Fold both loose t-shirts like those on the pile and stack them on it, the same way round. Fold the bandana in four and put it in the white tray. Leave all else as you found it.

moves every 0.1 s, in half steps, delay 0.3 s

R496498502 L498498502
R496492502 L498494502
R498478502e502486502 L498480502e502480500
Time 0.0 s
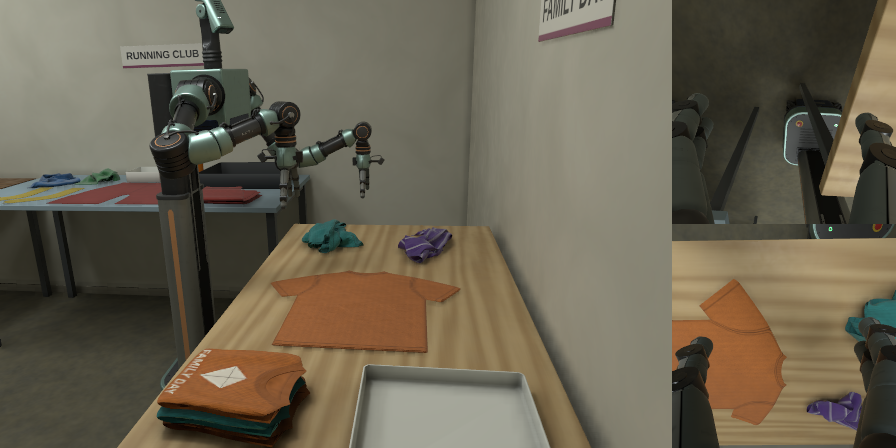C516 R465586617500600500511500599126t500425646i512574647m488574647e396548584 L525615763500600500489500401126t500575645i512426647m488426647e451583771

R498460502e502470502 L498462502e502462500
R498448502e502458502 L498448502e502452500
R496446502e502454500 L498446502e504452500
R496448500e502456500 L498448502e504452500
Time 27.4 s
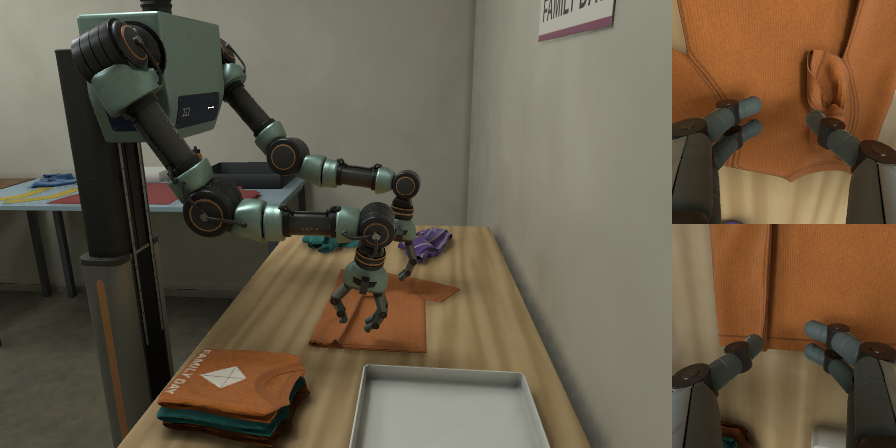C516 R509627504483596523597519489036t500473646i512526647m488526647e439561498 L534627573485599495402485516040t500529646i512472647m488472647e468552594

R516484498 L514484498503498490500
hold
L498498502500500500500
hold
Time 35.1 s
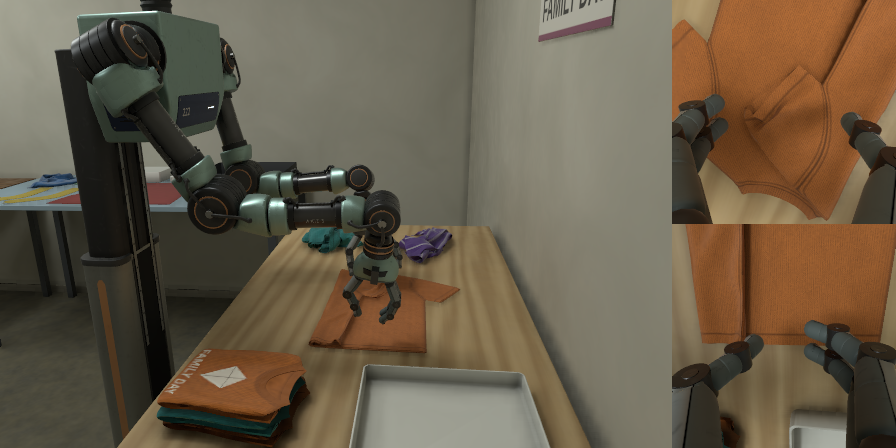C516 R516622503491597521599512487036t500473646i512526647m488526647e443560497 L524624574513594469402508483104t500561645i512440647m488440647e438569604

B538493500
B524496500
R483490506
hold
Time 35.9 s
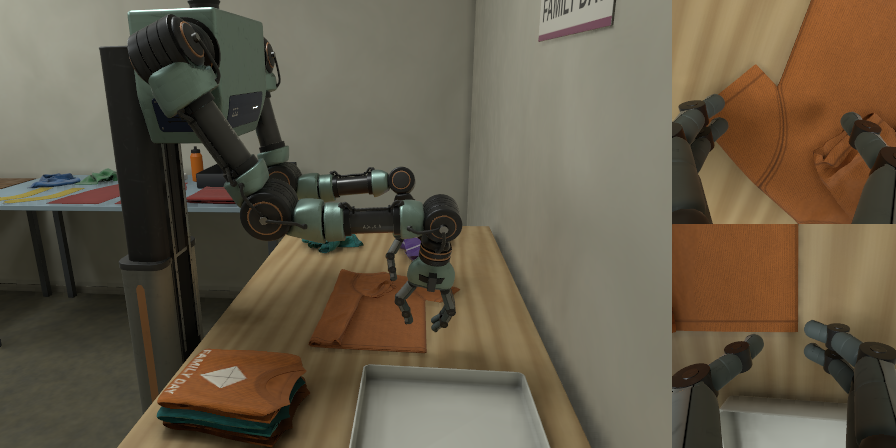C516 R541623494491597521598512488036t500473646i512526647m488526647e466561489 L548624565513594470402508483104t500561645i512440647m488440647e461569595

hold
hold
hold
hold
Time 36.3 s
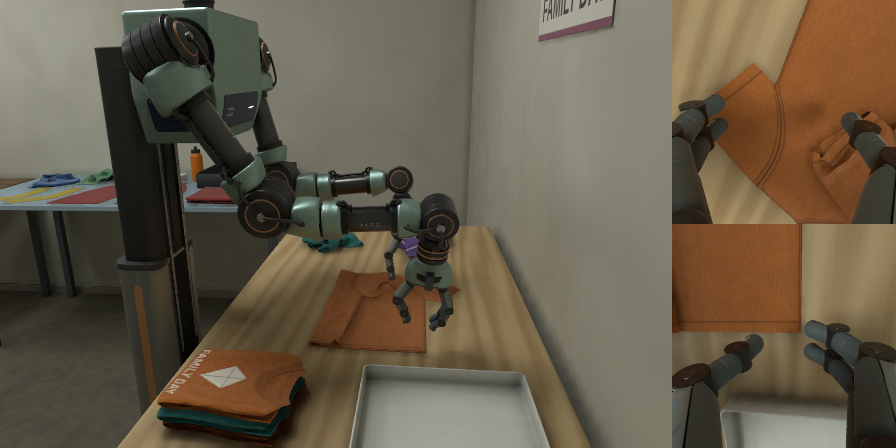C516 R540623494491597521598512488036t500473646i512526647m488526647e467560489 L548624565513594470402508482104t500561645i512440647m488440647e462569595

R498498502500500498500 L510498501502506500500t500498500i500502500m500502500
R498500504 L524500503506510501500t500495500i500503500m500503500
R495500506500500496500 L528500505508512501500t500486501i500509501m500510501
R495500508 L524500505508514501500t500496500i500505500m500505500
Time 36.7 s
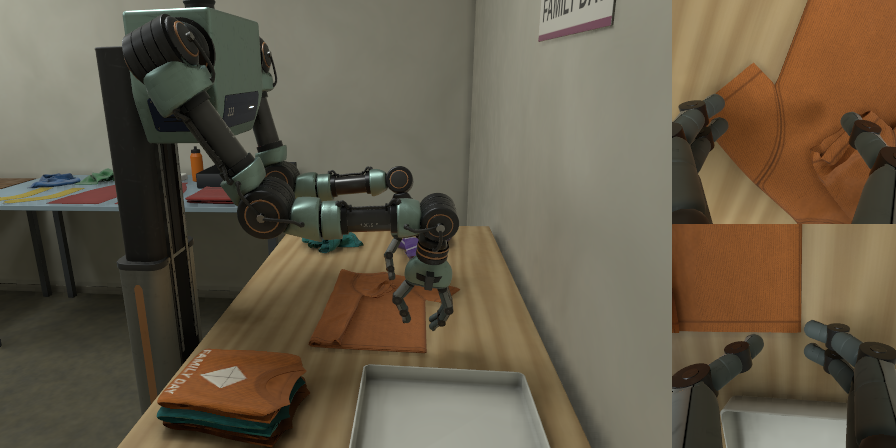C516 R540622495491597521598512488036t500473646i512526647m488526647e466560489 L548624565513594470402508482104t500561645i512440647m488440647e461569595

R493500507500502496500 L521498506508514501500t500499500i500504500m500505500
R493500505500502496500 L521496506508514501500t500502499i500503499m500504499
R493502505501500494500 L522498504508512501500i500504500m500504500
R495502506 L522500502508512501500t500498500i500504500m500505500
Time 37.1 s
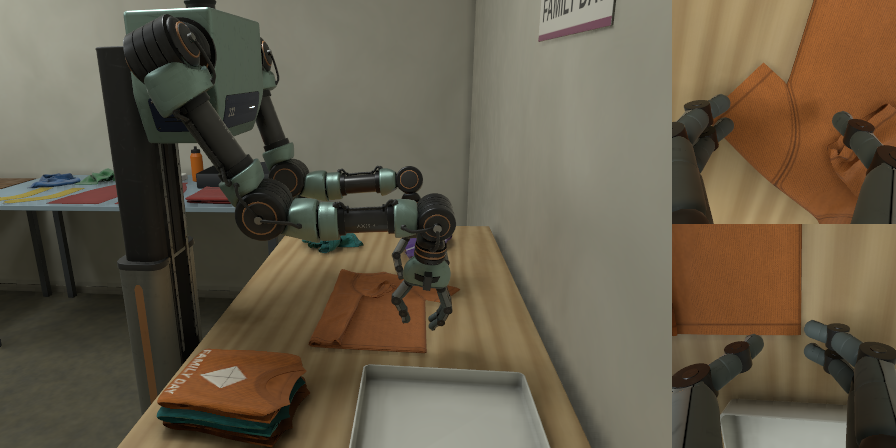C516 R540623495493597522599510488036t500473646i512526647m488526647e465561490 L552625566510596472401508490091t500553646i512445647m488445647e468567595

R495502506500500496500 L520502502508514501500t500496500i500505500m500504500
R496502504500502496500 L518502504506514501500t500495500i500505500m500505500
R493504505500502496500 L518502504506512501500i500505500m500505500
R495504506500500496500 L518502504508512501500t500493500i500505500m500505500
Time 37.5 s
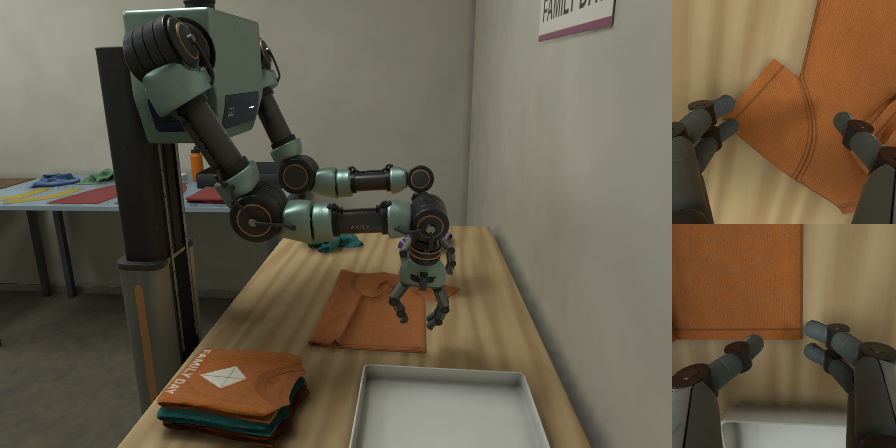C516 R539623497496597522599507487036t500473646i512526647m488526647e462562491 L558625567507597478400507501087t500554645i512450647m488451647e475564593

R495504506500500496500 L516502502508514499500t500492500i500505500m500505500
R496506504500500496500 L514502501508514499500i500505500m500505500
R496506504500502496500 L512504501508512501500t500493500i500505500m500505500
R496504504500502496500 L512504501506512501500i500505500m500505500
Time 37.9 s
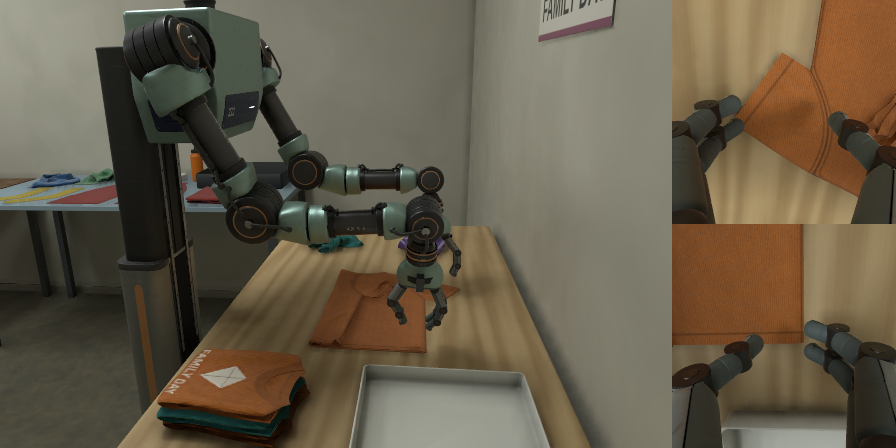C516 R539624498499597522599504487036t500473646i512526647m488526647e460563492 L562626568504598482401506511076t500549645i512455647m488456647e481561592

R496506504500500496500 L510504501506514501500t500495500i500505500m500505500
R496506502500500496500 L508502501508514501500t500495500i500505500m500505500
R496506502500500496500 L506504501508512501500t500495500i500505500m500505500
R496506502500500496500 L506504501508512501500t500495500i500505500m500505500
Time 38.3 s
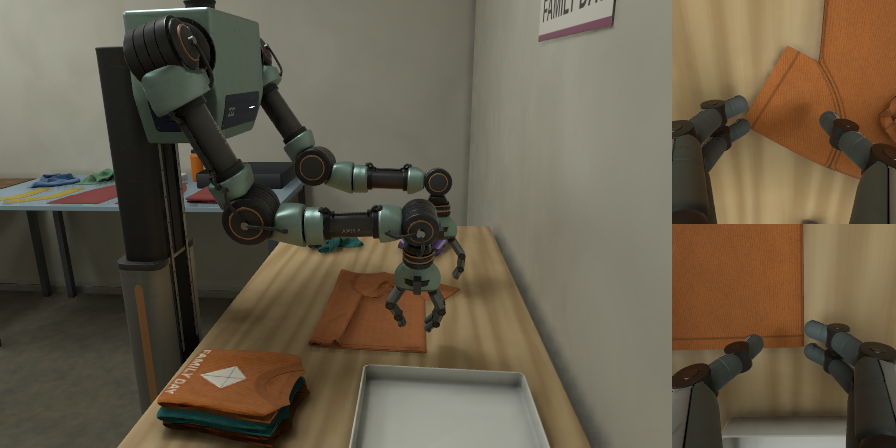C516 R538626499501597523599502486036t500473646i512526647m488526647e458564493 L565627569502599487402505519064t500541645i512460647m488461647e486558591

R498508502501500494500 L504506502508514501500t500495500i500505500m500505500
R498506502 L504504500508514501500t500495500i500505500m500505500
R496508502498502496500 L502506500506512501500t500495500i500505500m500505500
R496508500498502496500 L500506500506512501500t500495500i500505500m500504500
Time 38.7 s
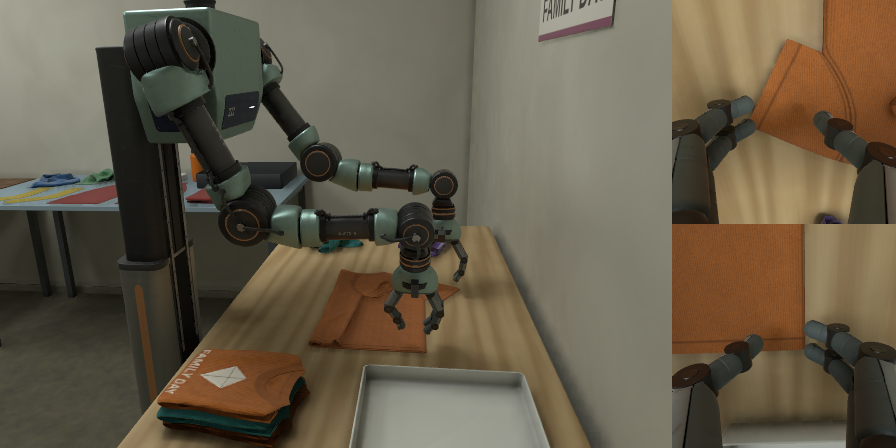C516 R538628499504597523599499486036t500473646i512526647m488526647e456565493 L567628569500600492405502530051t500535645i512466647m488467647e490556589

R498510500 L498508500t500494499i500505499m500505499
R498508500 L498508500t500498500i500503500m500502500
R498512500 L498510500t500494499i500505499m500505499
R498514500 L498512500t500501500i500500501m500499500
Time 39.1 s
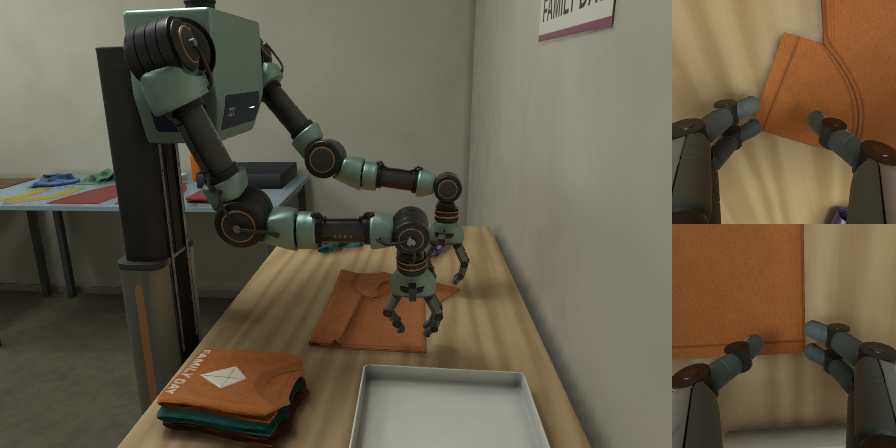C516 R538630499507597522599496485036t500473646i512526647m488526647e454566494 L568630569499600497408500539040t500529645i512471647m488472647e492553587

R498516500 L498516502m500499500
R498516500 L498516502t500503501
R500516500 L498518500i500499500
R498516502 L496516500
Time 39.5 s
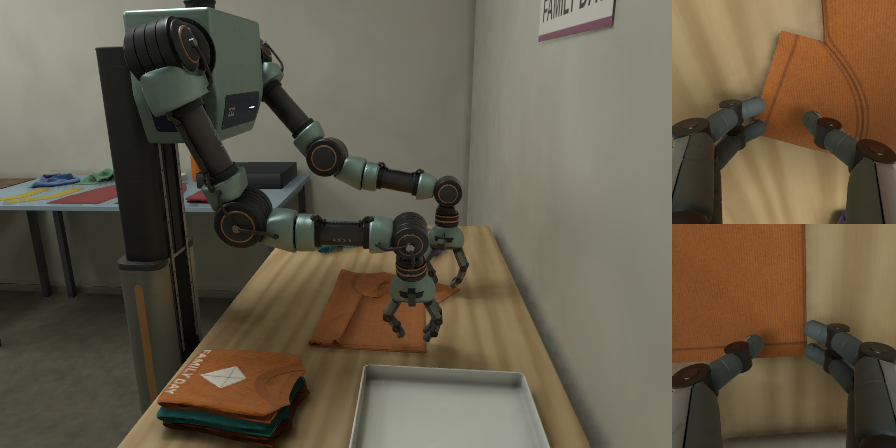C516 R538633499508597522599496485036t500473646i512526647m488526647e454566493 L568633569498600498408499540032t500524645i512476646m488476646e494552587

R498510502 L498510500
R496506500m500499500 L498504502t500497500i500502500m500502501
R496500500t500505499i500496499m500496499 L494502501t500494499i500505499m500503500
R494500501t500512497i500491498m500491498 L492502503t500487496i500511497m500508498
